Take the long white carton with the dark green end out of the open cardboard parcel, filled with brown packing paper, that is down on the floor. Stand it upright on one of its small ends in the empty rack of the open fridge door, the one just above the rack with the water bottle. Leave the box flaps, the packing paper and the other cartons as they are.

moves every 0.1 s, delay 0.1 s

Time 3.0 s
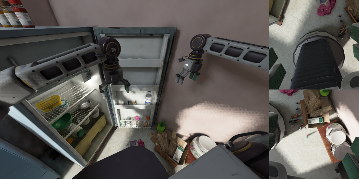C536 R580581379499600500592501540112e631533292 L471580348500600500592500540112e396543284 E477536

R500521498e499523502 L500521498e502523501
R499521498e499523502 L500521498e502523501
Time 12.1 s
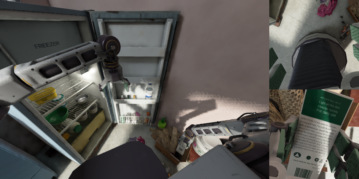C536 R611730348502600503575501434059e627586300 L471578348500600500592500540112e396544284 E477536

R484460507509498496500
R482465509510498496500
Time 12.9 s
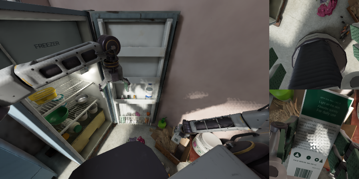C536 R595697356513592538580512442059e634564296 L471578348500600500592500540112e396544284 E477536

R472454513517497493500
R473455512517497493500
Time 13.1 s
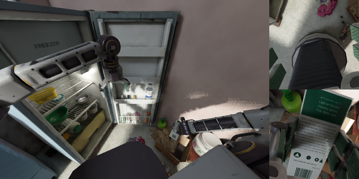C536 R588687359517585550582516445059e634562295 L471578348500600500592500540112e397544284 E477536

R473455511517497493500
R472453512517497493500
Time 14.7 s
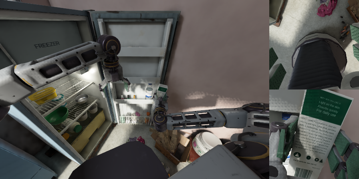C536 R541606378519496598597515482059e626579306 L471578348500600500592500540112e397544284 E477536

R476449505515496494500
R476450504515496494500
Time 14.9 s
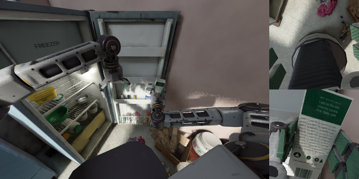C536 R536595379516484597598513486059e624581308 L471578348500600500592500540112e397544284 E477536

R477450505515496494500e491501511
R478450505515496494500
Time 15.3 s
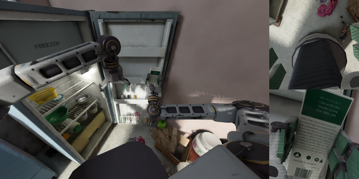C536 R526574382508461592600506493059e620582313 L471579348500600500592500540112e397544284 E477536

R483462503511496495500
R487470502509497497500
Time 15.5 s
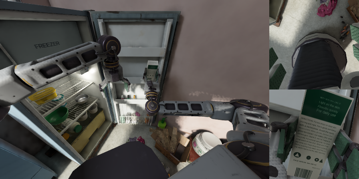C536 R522565383504453588600502496059e618582314 L472579348500600500592500540112e397544284 E477536

R491479501506498498500
R495489500
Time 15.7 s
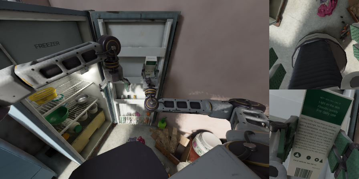C536 R519559383502448585600501498059e617582316 L472579348500600500592500540112e397544284 E477536

hold
hold
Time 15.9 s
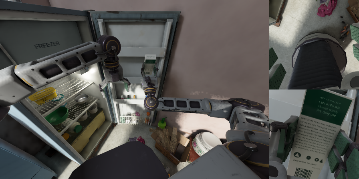C536 R519558383501447585600500499059e617582316 L472579348500600500592500540112e397544284 E477536

R500498499
hold
R500500505
R502504516501500500500
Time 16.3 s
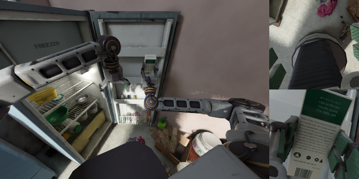C536 R519558384501447585600500499059e617582316 L472579348500600500592500540112e397544284 E477536

R503508527e496501504
R504511534501500500500e494502506
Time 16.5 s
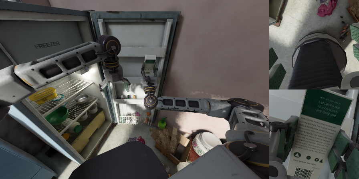C536 R519560389501447585600500499059e616583317 L472579348500600500592500540112e397544284 E477536

R504513534500500500500
R503515530497500500500
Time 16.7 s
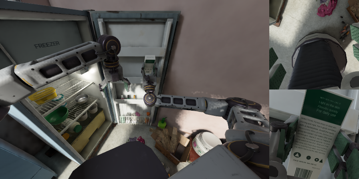C536 R520562397501446584600500499059e615583318 L471578348500600500592500540112e397544284 E477536

R502516524494500500500
R501518519491500500500
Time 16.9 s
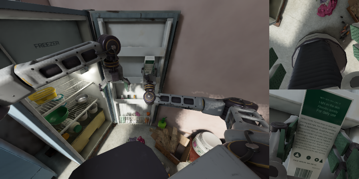C536 R521566403501449586600500499059e614584318 L472578348500600500592500540112e397544284 E477536

R501516516489500500500
R500511513487500500500
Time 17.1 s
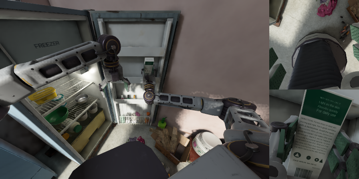C536 R521571408501455589600500499059e613585319 L472578348500600500592500540112e397544284 E477536

R499507510487500500500
R500504508487500500500
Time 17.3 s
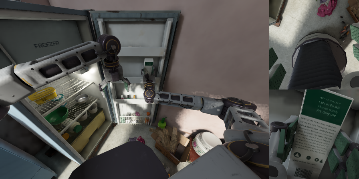C536 R521573411501464593600500498059e613585319 L472578348500600500592500540112e397544284 E477536

R500502507487500500500
R500501507487500500500
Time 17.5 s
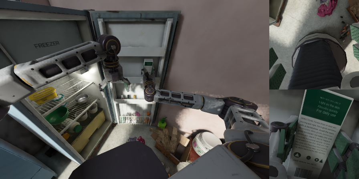C536 R521575413502474596600500498059e613584319 L471578348500600500592500540112e397544284 E477536

R500502507487500500500e499493503
R500502507487500500500e498493504
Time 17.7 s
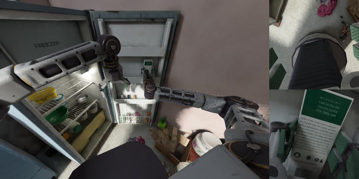C536 R521576415502484599600500498059e613583319 L471578348500600500592500540112e397544284 E477536

R499501505489500500500e498494504
R499501504492500500500e498498503
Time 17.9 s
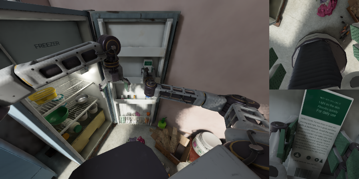C536 R521577417502495600600500498059e613580320 L472578348500600500592500540112e397544284 E477536

R500499502495500500500
hold
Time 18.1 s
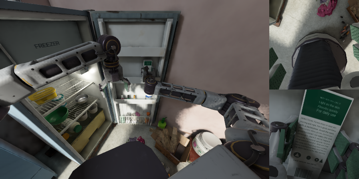C536 R521577417502499600600500498059e613580321 L472578348500600500592500540112e397544284 E477536

R500497499
hold
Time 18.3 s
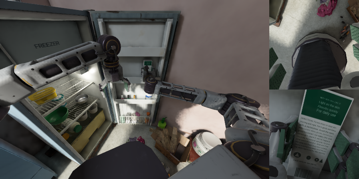C536 R521577417502500600600500498059e613580321 L472578348500600500592500540112e397544284 E477536

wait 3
R499498498
hold
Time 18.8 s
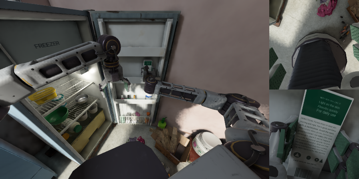C536 R521577417502500600600500498059e613580321 L472578348500600500592500540112e397544284 E477536

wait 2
R500499498
R500501498
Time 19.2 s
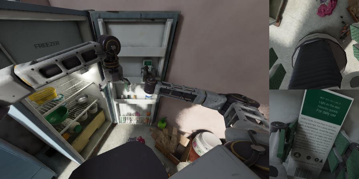C536 R521577417502500600600500498059e613580321 L472578348500600500592500540112e397544284 E477536

R500503499
R499504499
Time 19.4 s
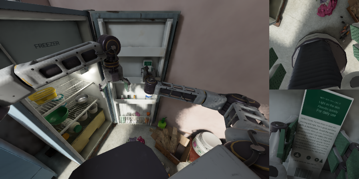C536 R521578417502500600600500498059e613580321 L472578348500600500592500540112e397544284 E477536

R500498499
R499498499
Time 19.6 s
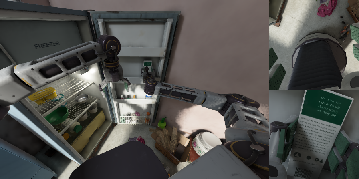C536 R521578417502499600600500498059e613580321 L471578348500600500592500540112e397544284 E477536

hold
hold
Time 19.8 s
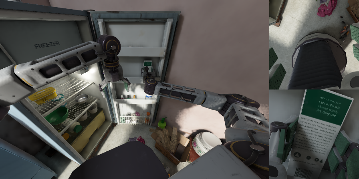C536 R521578417502500600600500498059e613580321 L471578348500600500592500540112e397544284 E477536

hold
hold
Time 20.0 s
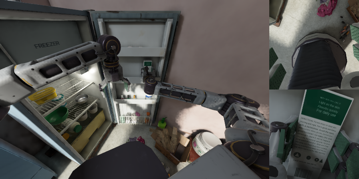C536 R521578417502500600600500498059e613580321 L471578348500600500592500540112e397544284 E477536

R500498499500500500525
hold
